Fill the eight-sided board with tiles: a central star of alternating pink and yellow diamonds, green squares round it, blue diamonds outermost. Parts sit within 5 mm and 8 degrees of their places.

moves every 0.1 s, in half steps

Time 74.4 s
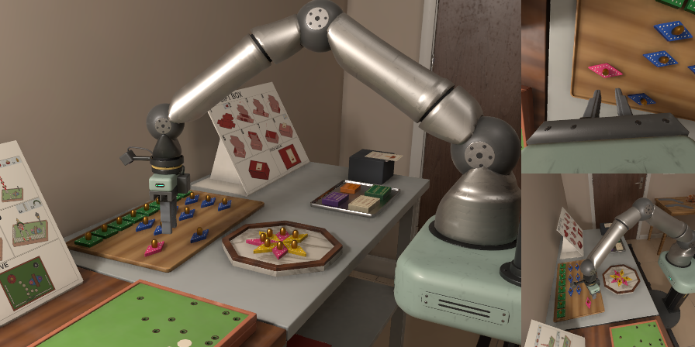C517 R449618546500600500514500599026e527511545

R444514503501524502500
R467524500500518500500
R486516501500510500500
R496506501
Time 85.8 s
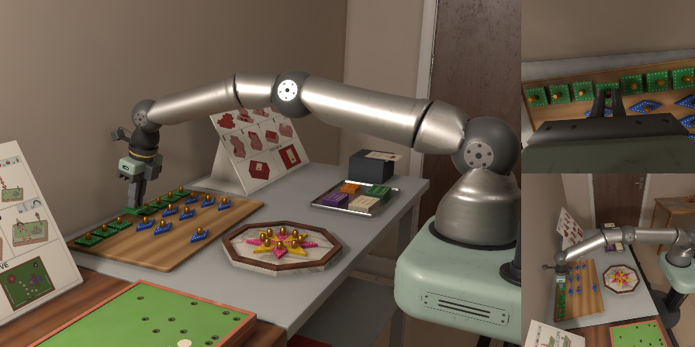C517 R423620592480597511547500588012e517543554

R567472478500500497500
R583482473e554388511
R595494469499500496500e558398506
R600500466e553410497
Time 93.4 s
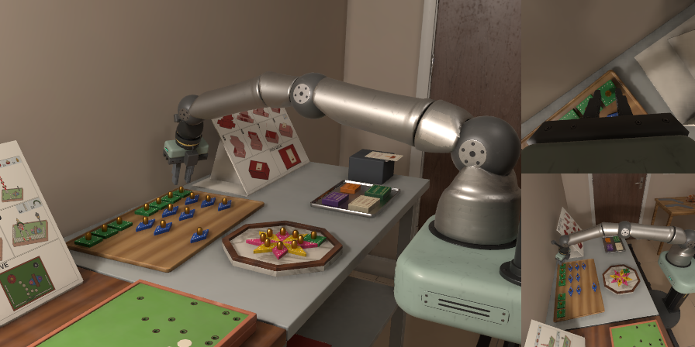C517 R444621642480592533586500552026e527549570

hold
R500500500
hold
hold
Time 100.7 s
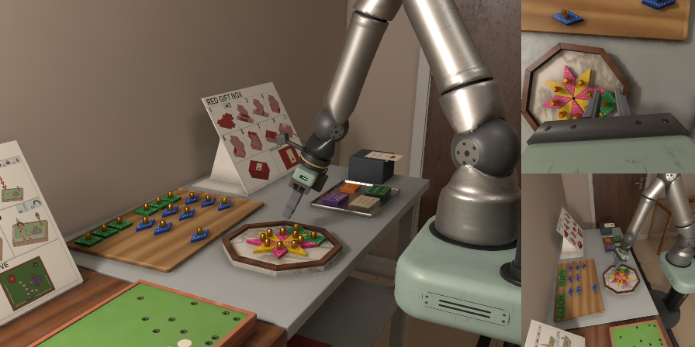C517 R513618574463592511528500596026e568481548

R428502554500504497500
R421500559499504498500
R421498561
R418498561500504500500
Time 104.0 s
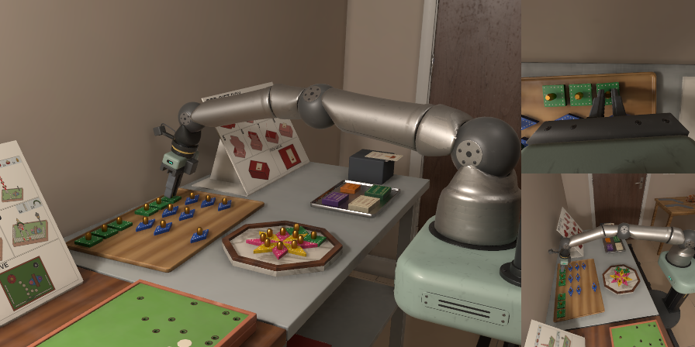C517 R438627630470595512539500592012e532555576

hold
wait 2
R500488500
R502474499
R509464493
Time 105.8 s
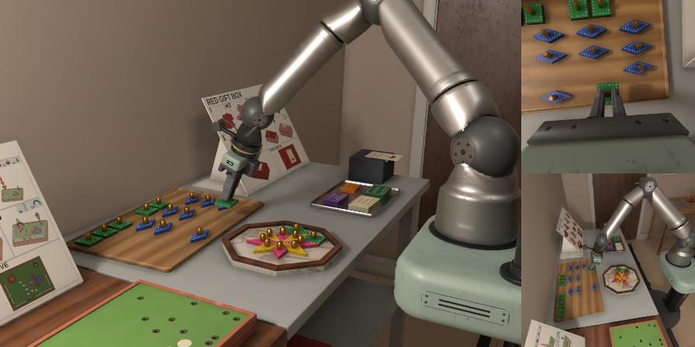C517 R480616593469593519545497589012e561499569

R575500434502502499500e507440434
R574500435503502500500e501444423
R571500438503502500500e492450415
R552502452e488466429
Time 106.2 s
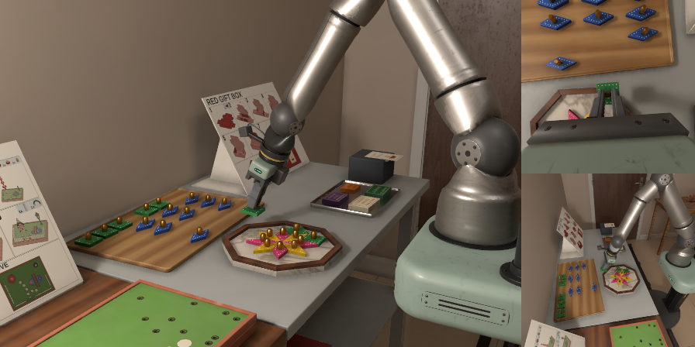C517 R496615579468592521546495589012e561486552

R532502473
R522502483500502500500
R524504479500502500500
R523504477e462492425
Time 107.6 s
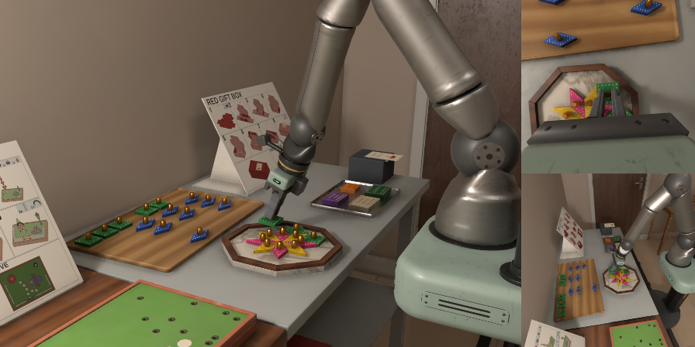C517 R505619571469592523548494588012e547484524

R496520501
R497522500
R500516500
R503512500
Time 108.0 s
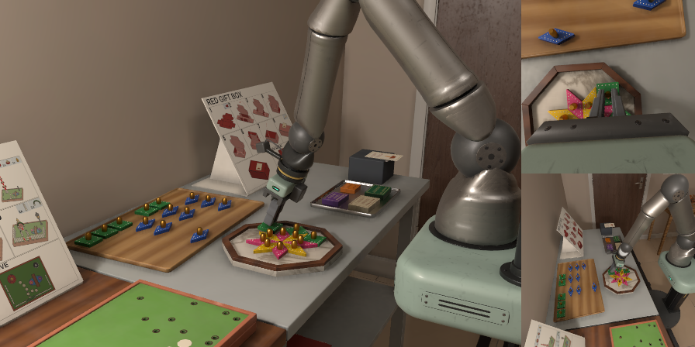C517 R505622572469592523548494588012e541487522

R503512498499500498500
R502514496489500496500
R500512497484500495500e534494580
R499510498488500497500e523500556
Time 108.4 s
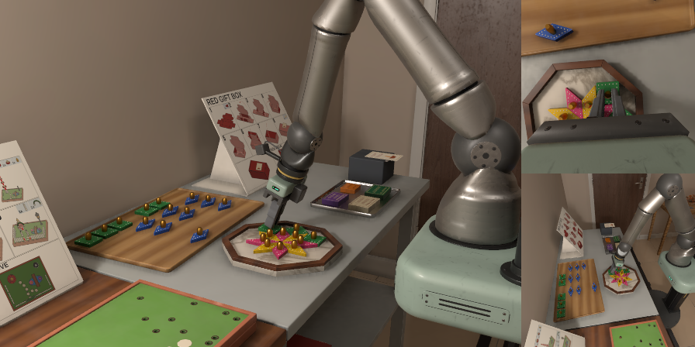C517 R505624571471594517548499588012e545487531

R497510500e503506520
Re494506505
hold
hold
hold
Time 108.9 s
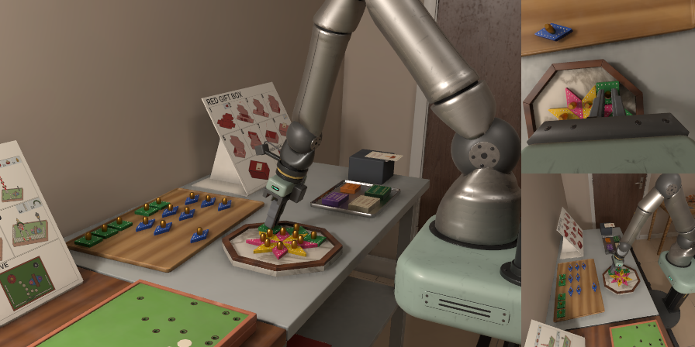C517 R505624571471594516548499588012e546486533

R497502500500498500500
R497496500503498500500
R497480500507500502500
R498468501510500503500
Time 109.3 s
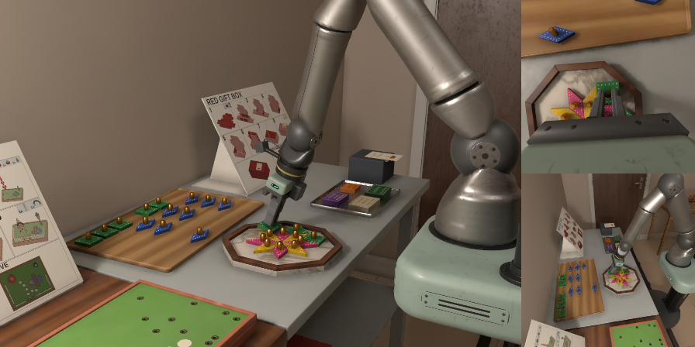C517 R505621571470593519547497588012e546486530

R498472501510500503500
R497482502507500502500
R498490501
hold
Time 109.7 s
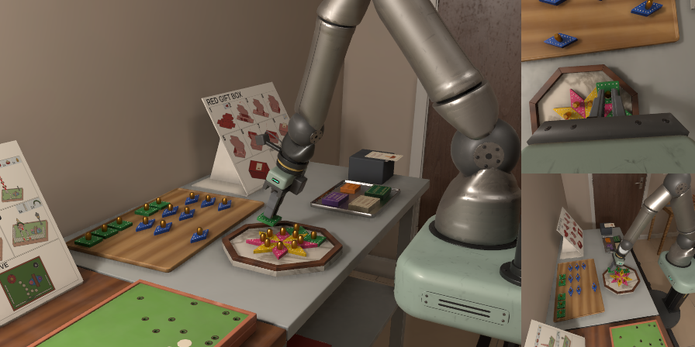C517 R505618572469592523548494588012e547483525

hold
hold
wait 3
R505506494496500495500e510498520
R504504495494500492500e525496542
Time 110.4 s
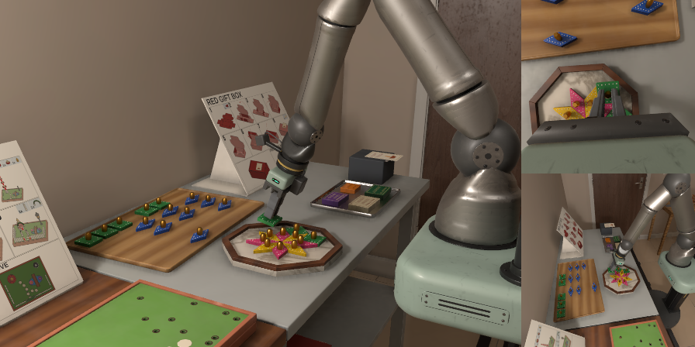C517 R505619571471593522547494588012e548483526

R496498505e510498520
R494498505498500494500e482506476
R499500498494502489500e459516441
R503500498492504483500
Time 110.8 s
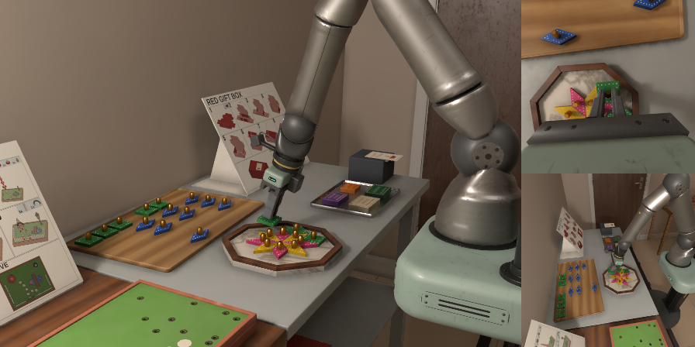C517 R504618571476595519547495588012e546484523

R504498499493502485500
R503498500497502492500
hold
hold
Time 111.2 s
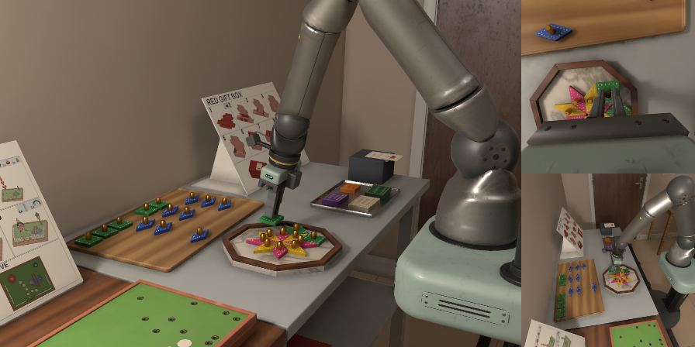C517 R505618571483597516549494587012e540487516

hold
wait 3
R500512500
R500524500
R498524501
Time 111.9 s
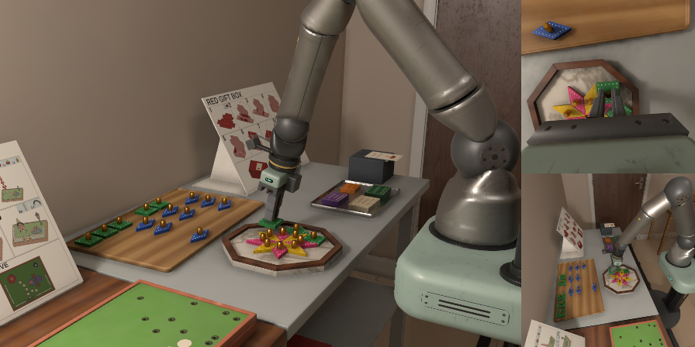C517 R505620571483597516549494587012e539488518

R500516500
R502512499
R502512496497500500500
R500512497490500497500
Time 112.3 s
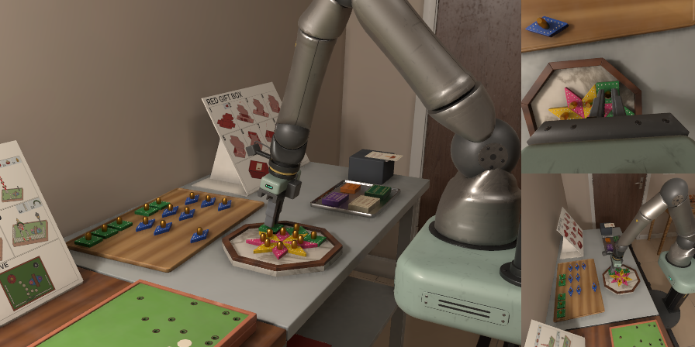C517 R505624571483597515549495587012e538490520

R500510500484500495500
R501506502
R500502500496500498500
hold
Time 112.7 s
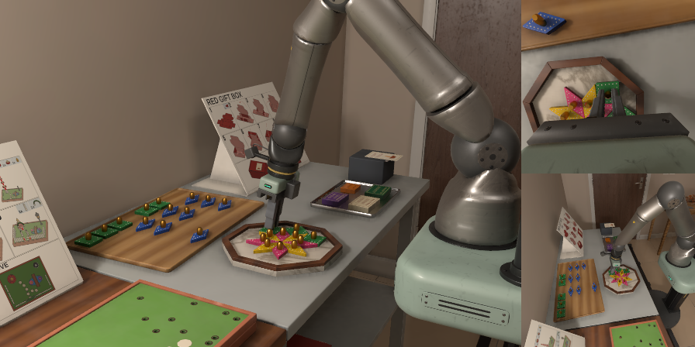C517 R505625571485599508549501587012e535492521

hold
hold
R500500500500500500514
hold
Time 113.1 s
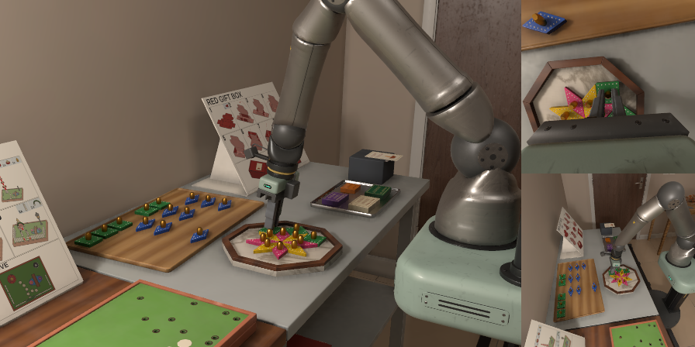C517 R505625571485599507548500588025e535492521

hold
hold
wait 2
R500486500
R498472501
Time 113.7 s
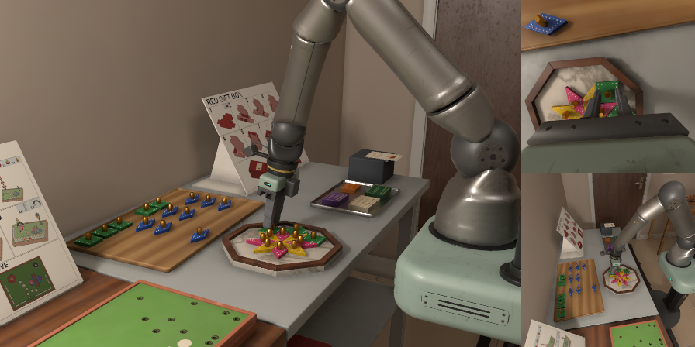C517 R505623571485599508549500587026e536492520

R491466505
R480472513501500502500
R460484526501498502500
R441494538501498502500e473524511
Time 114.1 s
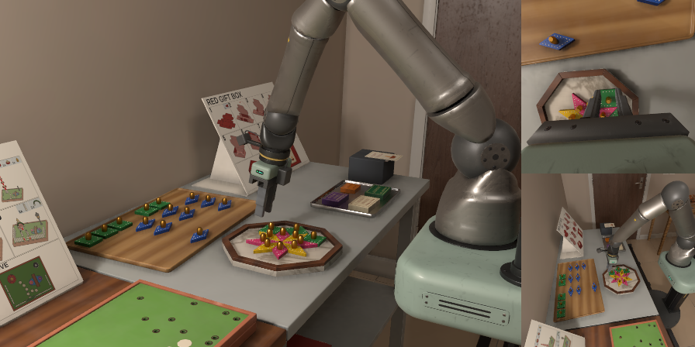C517 R499618575485598508548500588026e536491517

R427500546502498503500
R422500550
R418500551501498504500
R416500552501498504500
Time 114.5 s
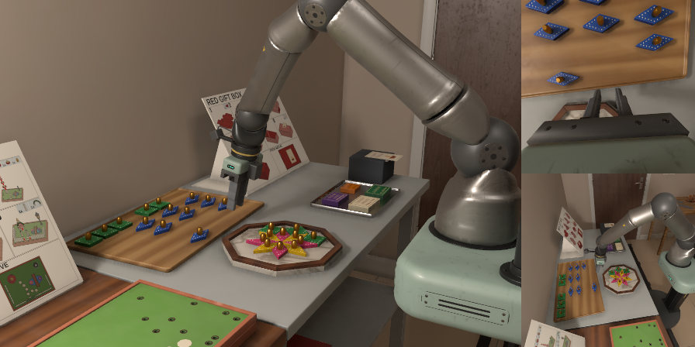C517 R482618586482598509547501588026e527500521

R419500553502498503500
R418500551502498503500e469552529
R418500551502498503500e473552534
R419500553502498506500
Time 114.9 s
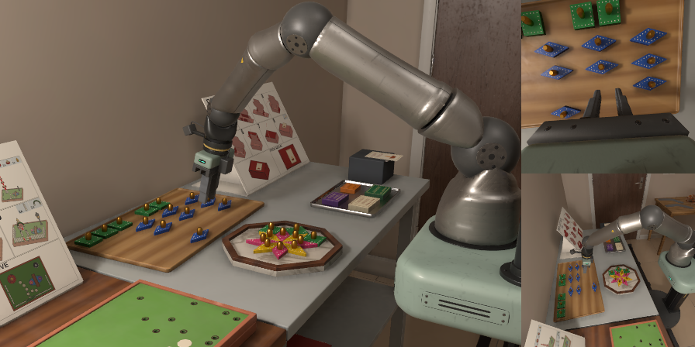C517 R464618597480598510545500589026e520512527

R418500551
R419500553502498503500
R418500551502498503500
R419500553502498506500
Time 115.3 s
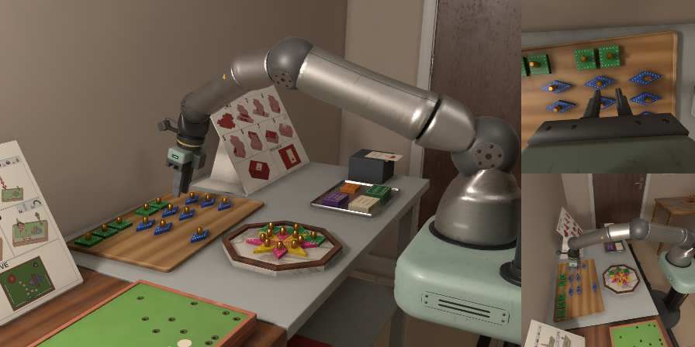C517 R446618609478597511544500590026e514528536

R424500549502498506500
R432502543
R452510530502498503500
R472518519
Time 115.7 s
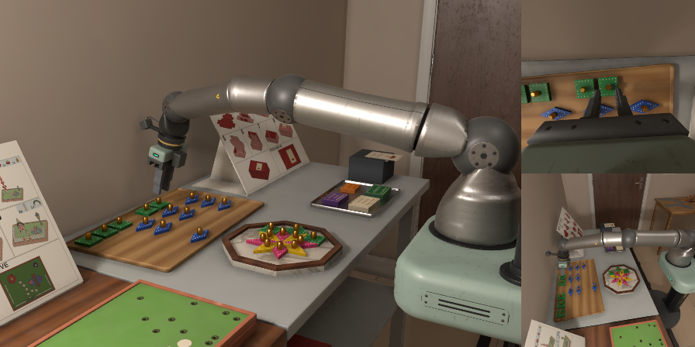C517 R434620617476596512543500590026e514547549

R485512509
hold
hold
hold
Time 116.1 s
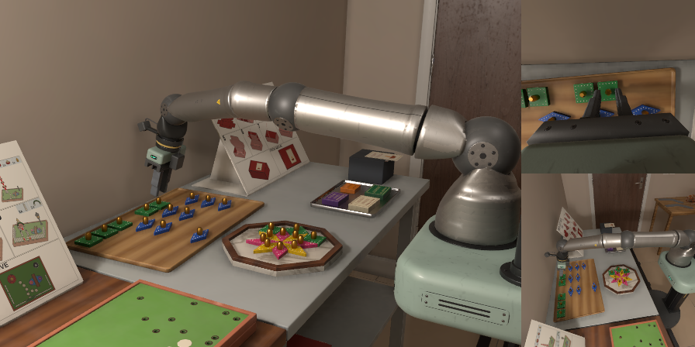C517 R432621617476596512543500590026e515552552

hold
hold
R499516498
R499532498
R500532500
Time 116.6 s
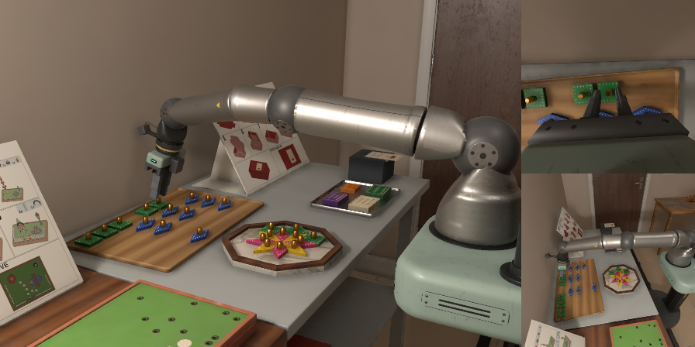C517 R432623617475596512543500590026e515554552

R500520500
R500508500
R500504500
hold
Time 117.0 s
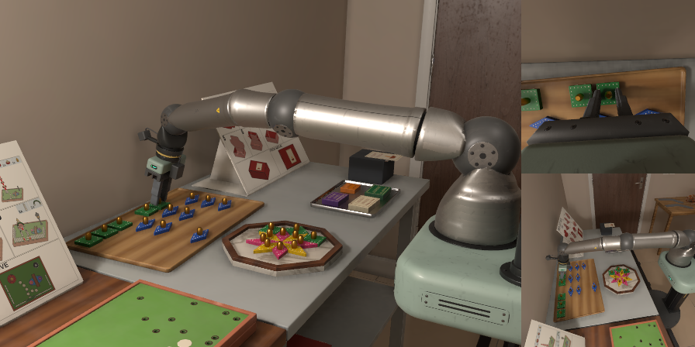C517 R432627617475596512543500590026e514555553

R500500500500500500474
hold
hold
hold
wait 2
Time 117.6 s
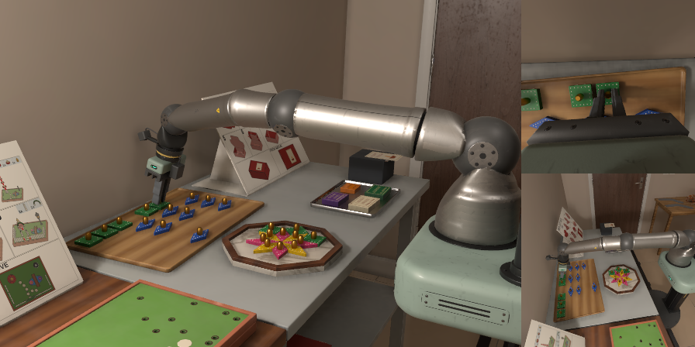C517 R432627617475596512543500590012e514555553

R500488500
R500474500500498500500
R508462494501494502500
R519460482501488502500
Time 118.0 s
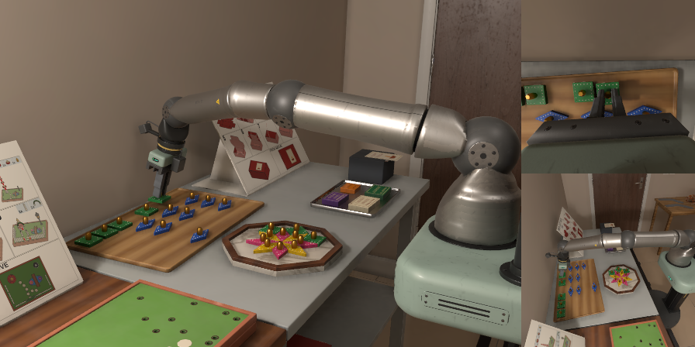C517 R433622617475596511541500591012e514550551

R537462463501484502500e500394447
R554472453501480502500
R567482440503478500500
R576496431503478500500
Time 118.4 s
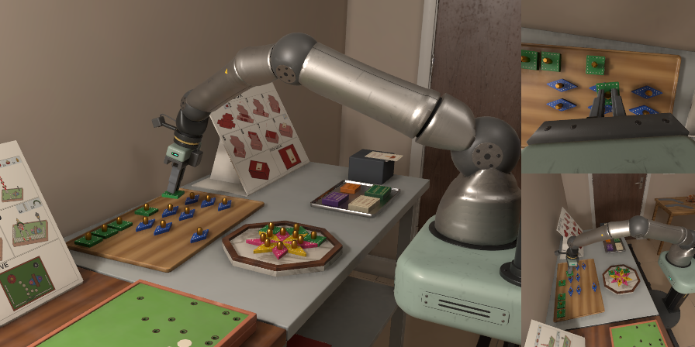C517 R445616605471595509525499597012e516526538

R580502427502478499500
R582502429500476500500
R580502430500476500500e547420482
R580500430502478499500e551426488
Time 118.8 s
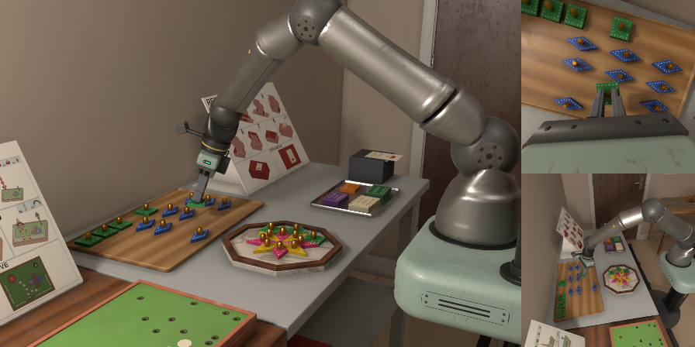C517 R461616591469595505510498599012e524507531

R580500430503478500500e553432490
R580502430501476502500
R580502430501476502500
R578502431500478500500
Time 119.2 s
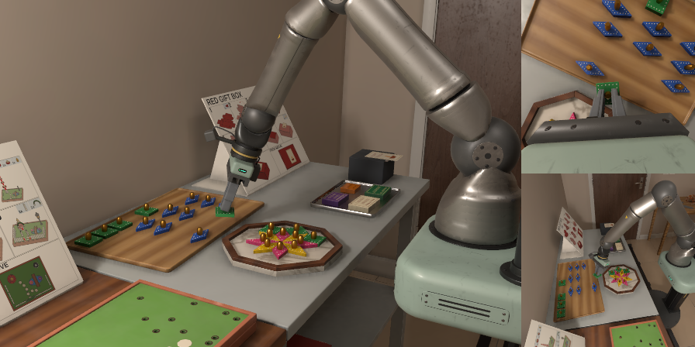C517 R480616574467594501490495599012e536493529

R572500436500478500500
R564502443501476502500
R547510459503480500500
R528516474502486499500
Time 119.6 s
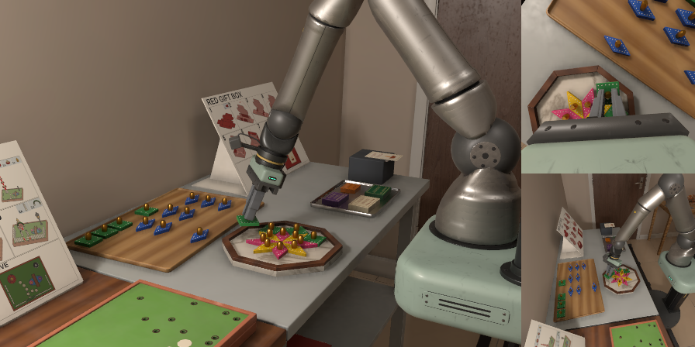C517 R492617563466594497475494597012e546485530

R512514486500492500500
Re507500515
hold
hold
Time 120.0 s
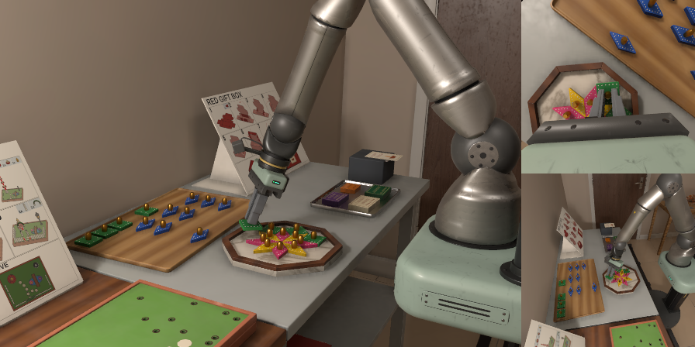C517 R493619562466594497473494596012e547485533

R500500500
hold
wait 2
R500512500500498500500
R500524500
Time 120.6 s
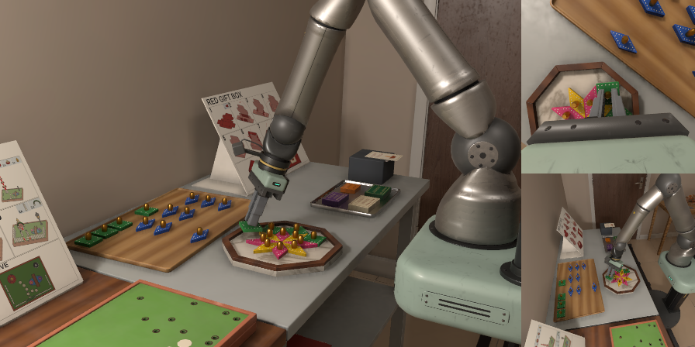C517 R493620562466594496472494596012e547486534

R500524500
R500516500
R502512499
R503512500499500498500
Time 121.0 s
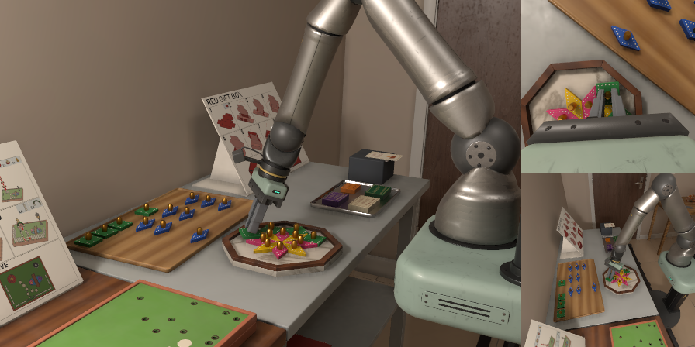C517 R494624562466594496472494596012e545488537

R502510499494500492500
R499510498492500486500
R502508499496500488500
hold
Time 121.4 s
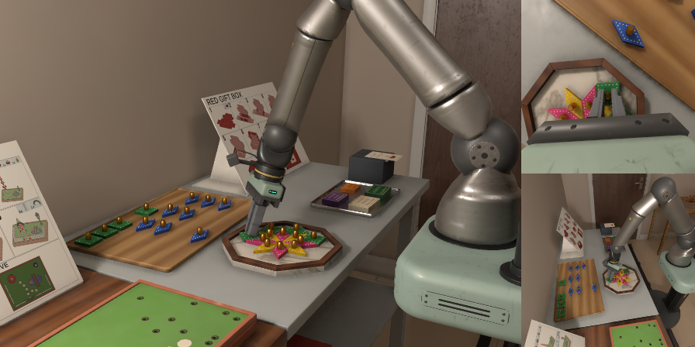C517 R494626562473596492472500596012e540491533

hold
hold
R501502502500500500514
hold
R500500500
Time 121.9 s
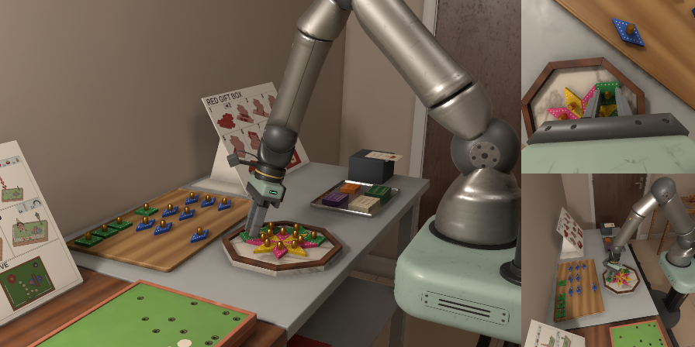C517 R494626562473596492472500596026e540491533

hold
hold
hold
R500492500
R500482500
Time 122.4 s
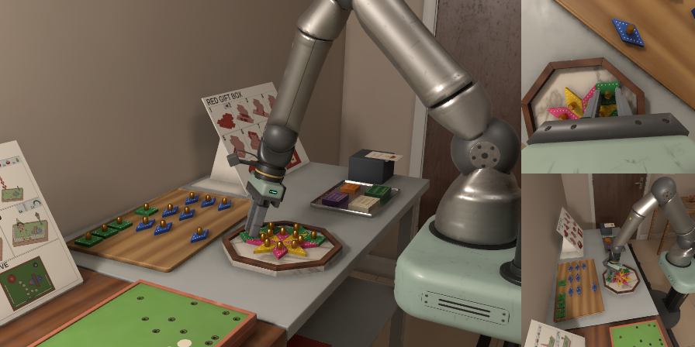C517 R494625562473596492472500596026e540490533

R500478500
R498480501
R491478507499506498500
R478474514499512498500
